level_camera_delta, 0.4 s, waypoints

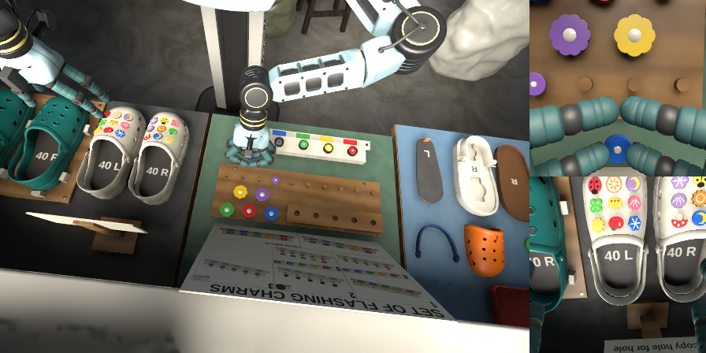R -354 470 328, 0 100 0, 99 0 -15, 112, tips 19 -66 131, 19 66 131, -19 66 131, -19 -66 131. L 3 658 282, -4 94 -34, -99 0 11, 0, tips 19 9 107, 19 -7 106, -19 -13 110, -19 13 109. Base. Camera 710, 6 93 35, 100 -6 0

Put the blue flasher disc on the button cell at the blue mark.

R500500500500500500500 L569504551501500499500t500500500i500500500m500506497r500494497 B500500500
